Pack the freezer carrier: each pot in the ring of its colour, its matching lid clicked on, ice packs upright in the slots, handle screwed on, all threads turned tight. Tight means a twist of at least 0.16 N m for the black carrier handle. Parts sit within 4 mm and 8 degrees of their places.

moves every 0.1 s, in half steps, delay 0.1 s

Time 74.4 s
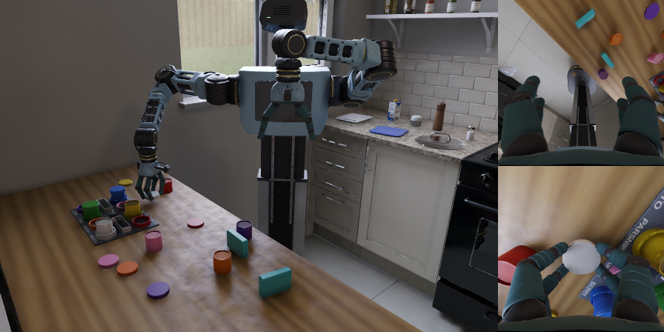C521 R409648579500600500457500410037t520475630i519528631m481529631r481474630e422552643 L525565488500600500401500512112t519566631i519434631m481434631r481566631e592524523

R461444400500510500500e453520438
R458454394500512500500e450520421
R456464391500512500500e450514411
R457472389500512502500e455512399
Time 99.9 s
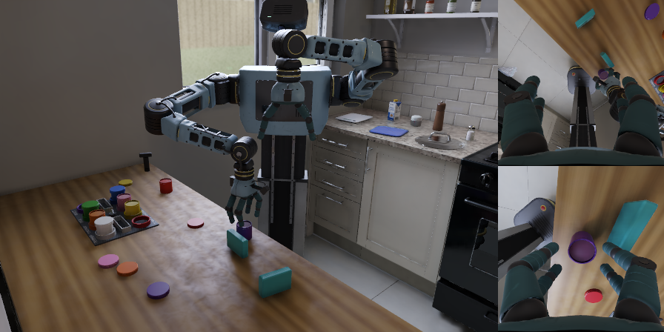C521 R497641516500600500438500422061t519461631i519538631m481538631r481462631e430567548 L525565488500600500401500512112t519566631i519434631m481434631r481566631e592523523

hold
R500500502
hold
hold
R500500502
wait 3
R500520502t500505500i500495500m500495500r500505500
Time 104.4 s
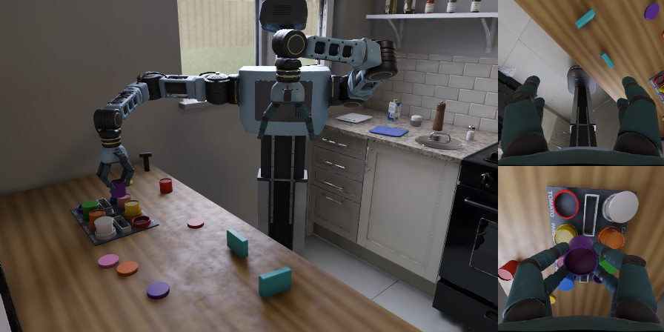C521 R387624547501600500423501436032t519476630i519524631m481524631r481477631e409554619 L525565488500600500401500512112t519566631i519434631m481434631r481566631e592523523

R389500556500506502500e498502498
R389502558500506502500e496502489
R391506558500506502500e494504478
R397518555502506502500e492504468
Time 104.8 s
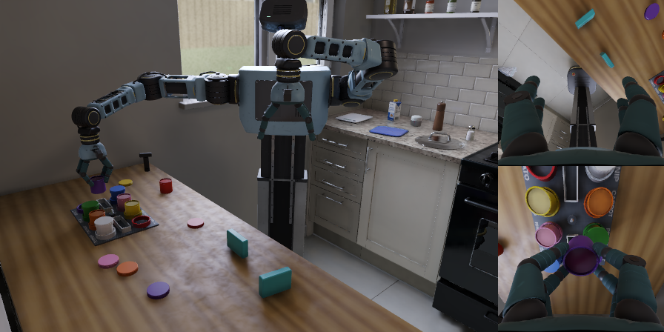C521 R367625556501600500421501439032t519476630i519524631m481524631r481477631e409554619 L525565488500600500401500512112t519566631i519434631m481434631r481566631e592523523

R411534550e490506459
R442554533e490506459
R474568517501502504500e493510462
R495562505
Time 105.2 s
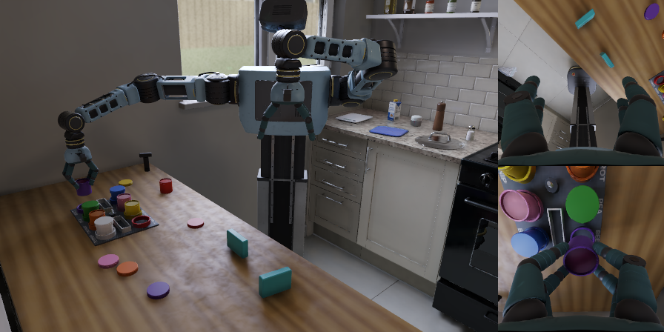C521 R352632564501600500420501440032t519476630i519524631m481524631r481477631e408555613 L525565488500600500401500512112t519566631i519434631m481434631r481566631e592523523

R502544500
R504522501
hold
hold
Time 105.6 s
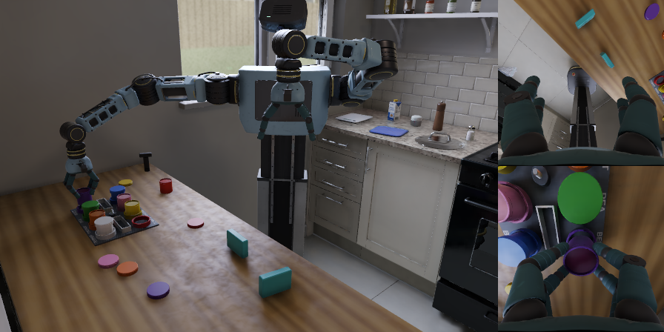C521 R352640564500600500419500441032t519476630i519524631m481524631r481477631e407556610 L525565488500600500401500512112t519566631i519434631m481434631r481566631e593523523

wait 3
R504496501
R506496501
hold
R504496501
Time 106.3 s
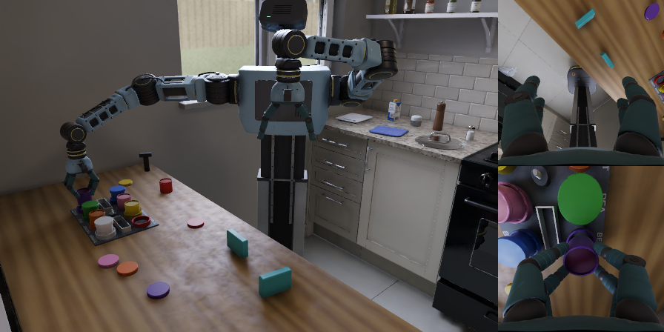C521 R352640564500600500419500441032t519476630i519524631m481524631r481477631e407556610 L525565488500600500401500512112t519566631i519434631m481434631r481566631e593523523

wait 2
R504506501498500500500
R502516500
R502526502
R502532502
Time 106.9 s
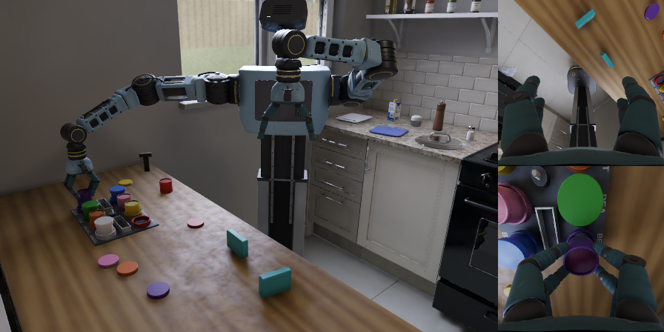C521 R352641564500600500419500441032t519476630i519524631m481524631r481477631e407556609 L525565488500600500401500512112t519566631i519434631m481434631r481566631e593523523

R504528503
R504520503
hold
hold
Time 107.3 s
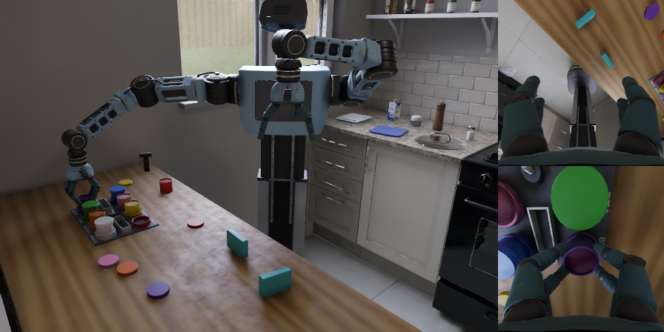C521 R352647564500600500419500441032t519476630i519524631m481524631r481477631e406557606 L525565488500600500401500512112t519566631i519434631m481434631r481566631e593523523

hold
hold
hold
Rt500505499i500492498m500492498r500508498
R504494501t500501500i500501500m500501500r500501500
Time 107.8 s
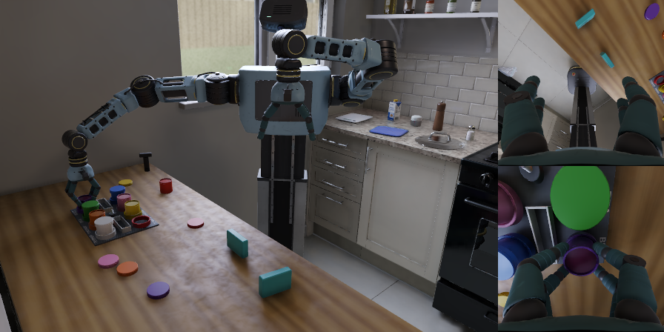C521 R352647564500600500419500441032t519476630i519524631m481524631r481477631e406557606 L525565488500600500401500512112t519566631i519434631m481434631r481566631e592523523

Rt500498500i500502500m500502500r500498500
R504488503t500496500i500504500m500504500r500496500
R503470505t500489500i500510500m500510500r500489500
R506452511t500482500i500518500m500518500r500481500
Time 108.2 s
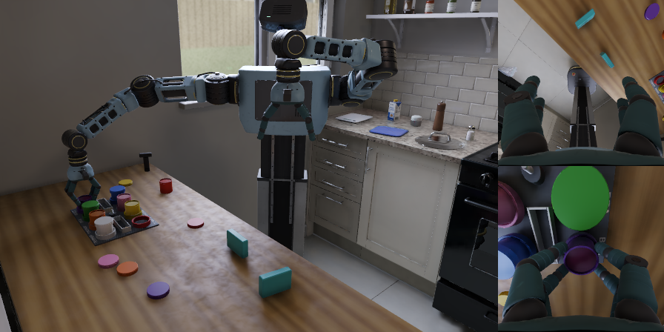C521 R352646564500600500419500441038t519473631i519527631m481527631r481474631e406557607 L525565488500600500401500512112t519566631i519434631m481434631r481566631e592523523

R515450546t499486500i500514500m500514500r500485500
R526460585i500508500r500491500e525486591
R535474613e534486607
R539484624e543488604
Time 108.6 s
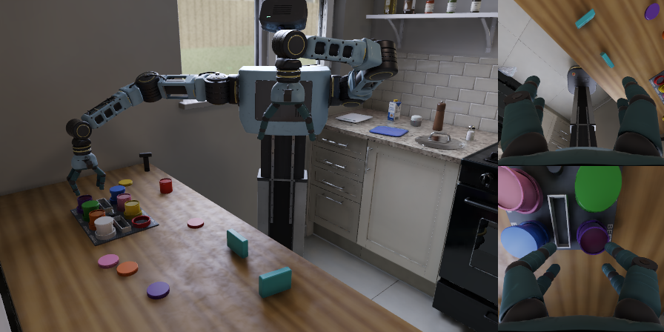C521 R354639573499600500419499441068t518458631i519542631m481542631r481458631e409555617 L525566488500600500401500512112t519566631i519434631m481434631r481566631e593523523

R540494628
R540502628
R540506628
R540512626
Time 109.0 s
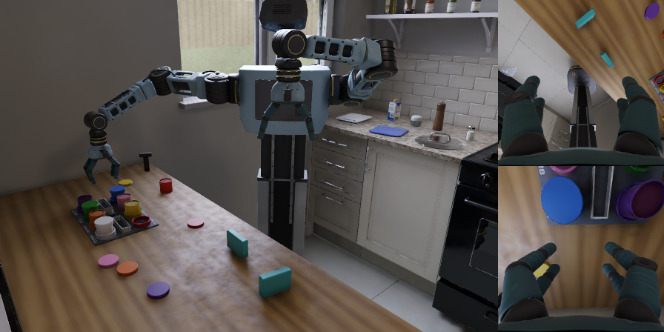C521 R361638596499600499419499441068t518458631i519542631m481542631r481458631e417552636 L525565488500600500401500512112t519566631i519434631m481434631r481566631e592523523

R538518626
R537526622500498498500e553504553
R532538604
R526546583
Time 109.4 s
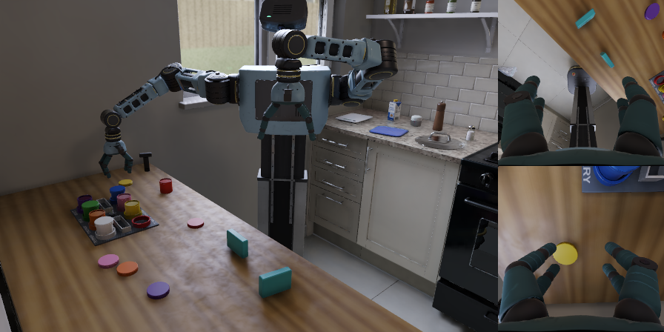C521 R367642618500600499420499440068t518458631i519542631m481542631r481458631e427550648 L525565488500600500401500512112t519566631i519434631m481434631r481566631e592523523

R517544550
R509534524
R505520507
hold
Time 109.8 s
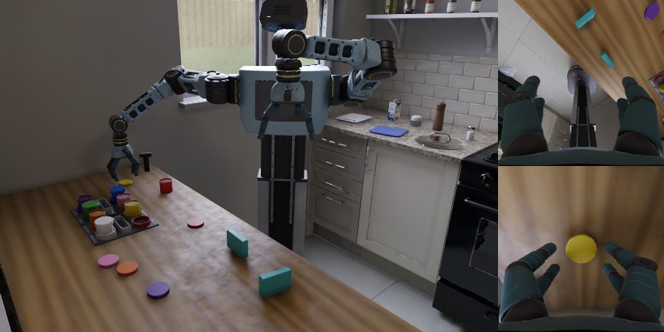C521 R370649626500600499420500440068t518458631i519542631m481542631r481458631e430554651 L525565488500600500401500512112t519566631i519434631m481434631r481566631e592523523

hold
hold
hold
hold
R500500502
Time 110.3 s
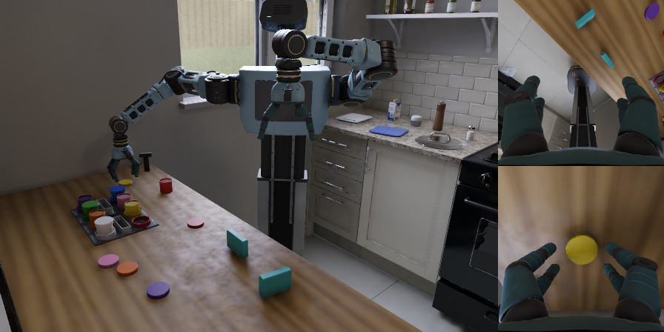C521 R370650627500600500420500440068t518458631i519542631m481542631r481458631e430554651 L525565488500600500401500512112t519566631i519434631m481434631r481566631e592523523

hold
hold
hold
R502518500t500506500i500495500m500495500r500505500
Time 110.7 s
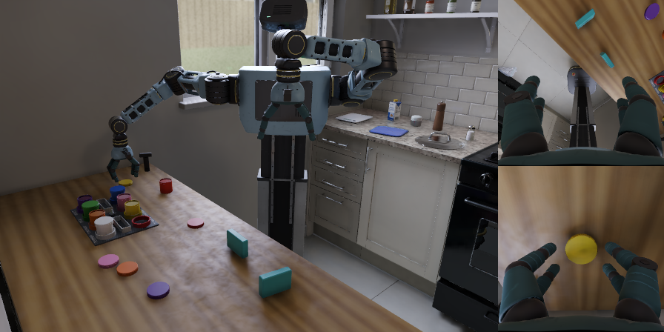C521 R369650627500600500420500440068t518458631i519542631m481542631r481458631e430554651 L525565488500600500401500512112t519566631i519434631m481434631r481566631e592523523

R502534500500500502500
R502540500r500505500
R502530500t500505500i500495500m500495500r500505500
R502516500t500505500i500495500m500495500r500505500
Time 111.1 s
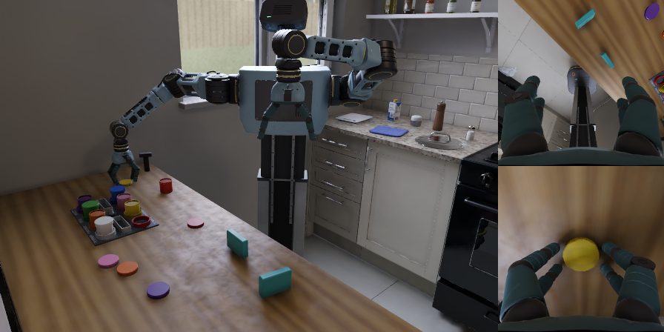C521 R369656627500600500420500440058t518463631i519537631m481538631r481463631e429557650 L525565488500600500401500512112t519566631i519434631m481434631r481566631e592523523

Rt500505500i500495500m500495500r500505500
Rt500505500i500495500m500495500
Rt500505500i500495500m500495500r500505500
Rt500505500i500495500m500495500r500505500
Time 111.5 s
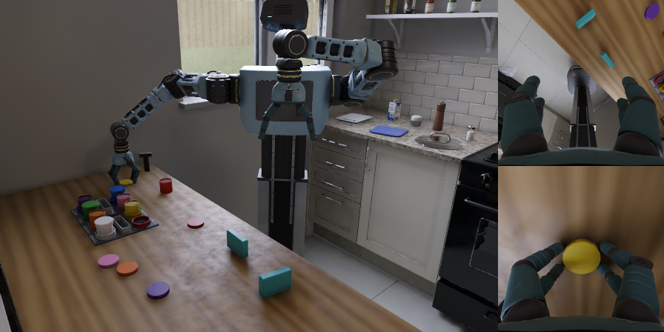C521 R369656627500600500420499440050t518469631i519534631m481534631r481465631e428558649 L525565488500600500401500512112t519566631i519434631m481434631r481566631e592523523

Rt500505500i500495500m500495500
Rt500505500i500495500m500495500r500505500
R502502502t500502500i500495500m500495500r500501500
R502488500t500499500i500495500m500499500r500499500
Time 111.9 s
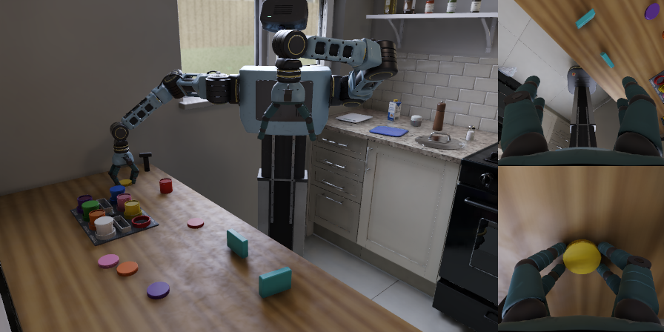C521 R369656626500600500420499440044t518472631i519532631m481532631r481467631e428558649 L525565488500600500401500512112t519566631i519434631m481434631r481566631e592523523

R505472495500498500500t500506499i500490498m500489498r500510499
R511446478500494500500t500521493i500471489m500470489r500531490
R521430457500492500500t500534485i500456477m500454476r500547477
R530426432500490500500t500536482i500453472m500452471r500547473
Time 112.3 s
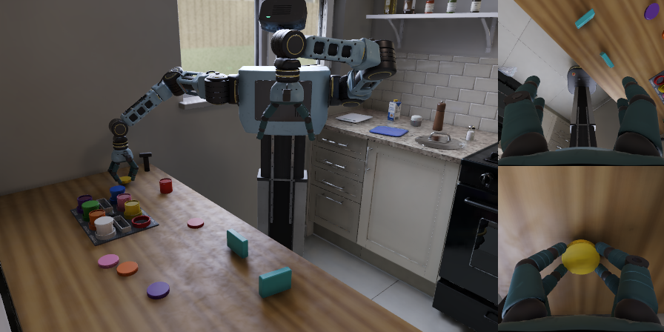C521 R370651624500600500421500438038t519473630i519527631m481528631r481472631e429555650 L525565488501600500401501512112t519566631i519434631m481434631r481566631e592523523

R536434413500490500500t500534483m500452471
R540446400500490500500t499533484r500545474e492474490
R541458394500490498500t499532485e485486485
R542466390498490498500i500453472
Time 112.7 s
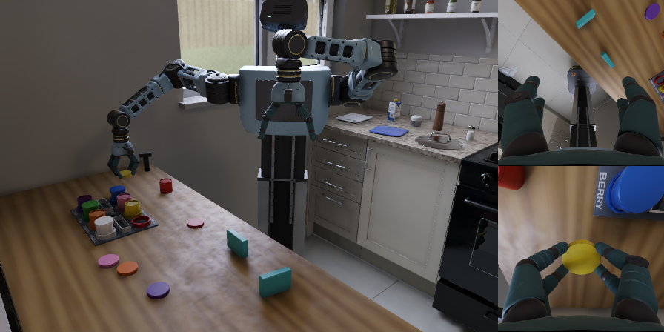C521 R376639608499600500425500434036t520475629i519527631m481528631r481474630e430547650 L525565488500600500401500512112t519566631i519434631m481434631r481566631e592523523

R544472389498490500500
R545478387498490500500
R547484385498490500500
R545488385498490500500e455512448
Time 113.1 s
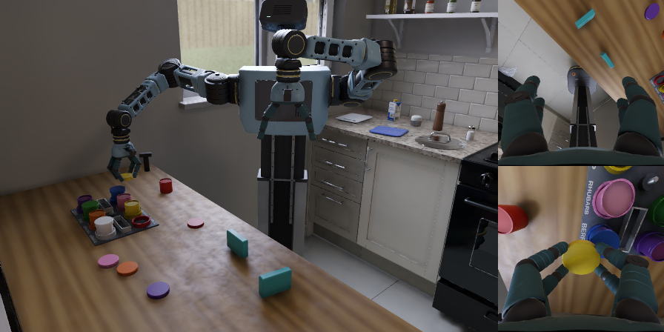C521 R384635588500600500429500429035t520475629i519527631m481528631r481474630e425546645 L525565488500600500401500512112t519566631i519434631m481434631r481566631e592523523

R545492387498492500500e456520446
R545498387500490500500
R544502389500490500500
R541508398498490500500
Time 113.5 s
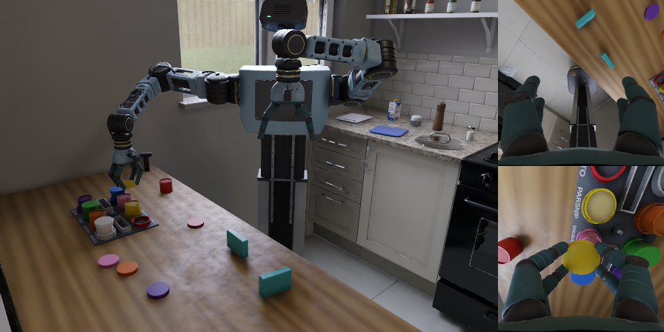C521 R392634567500600500434500425035t520475629i519527631m481528631r481474630e417548635 L525565488500600500401500512112t519566631i519434631m481434631r481566631e592523523

R535514415498492500500
R523520447498494500500
R513522474
R505516493
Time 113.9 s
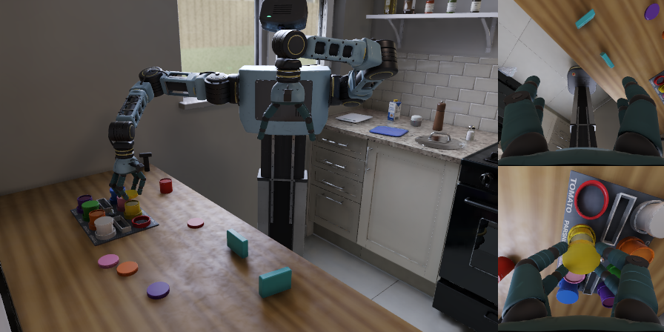C521 R397637553500600500437500422035t520475629i519527631m481528631r481474630e410551623 L525566488500600500401500512112t519566631i519434631m481434631r481566631e592523523

hold
hold
hold
R506506501500498502500
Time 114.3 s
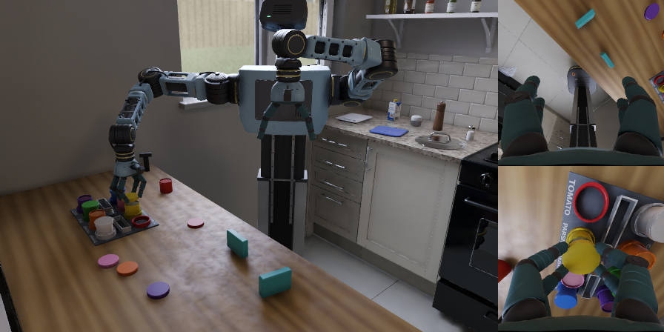C521 R397639552500600500437500422035t520475629i519527631m481528631r481474630e410552621 L525565488500600500401500512112t519566631i519434631m481434631r481566631e592523523

R510514500t498532485i501453472m501452471r501545474
R510524502502500502500i501453472m501452471r501545474
R506526501i501453472m501452471r501545474
R504526503i501453472m501452471r502545474
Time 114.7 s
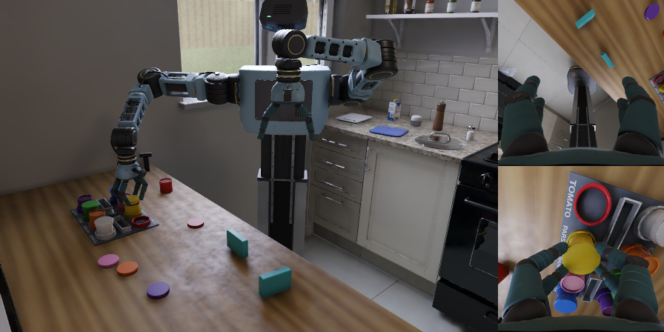C521 R398642552499600500438500422036t520475629i519527631m481528631r481474630e409552620 L525565488500600500401500512112t519566631i519434631m481434631r481566631e592523523

R502522502i502453472m502452471r502545474
R502518502i502453472m502452471r502545474
R502520502i502453472m502452471r502545474
R502526502i502453472m502452471r502545474
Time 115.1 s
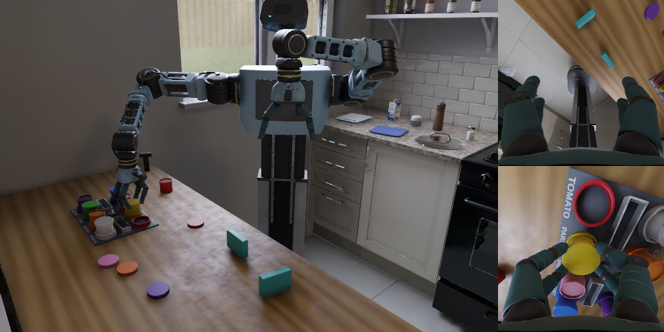C521 R398645552498600500438499422036t520475629i519527631m481528631r481474630e409552618 L526565488500600500401500512112t519566631i519434631m481434631r481566631e592523523

R502530502500500500500
hold
hold
hold
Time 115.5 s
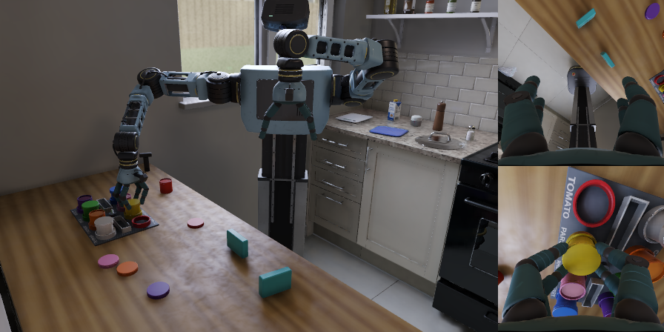C521 R398645552498600499438498422035t519476629i519527630m481528631r481474630e409552618 L526565488500600500401500512112t519566631i519434631m481434631r481566631e592523523

R502512502t499525490i500462482m500461482r500536483
R502498502t500509497i500486496m500485496r500513496
R502496502t500499500i500501500m500501500r500499500
R502492502t500497500i500503500m500503500r500497500
R504474503t500496500i500505500m500505500r500496500e504502513
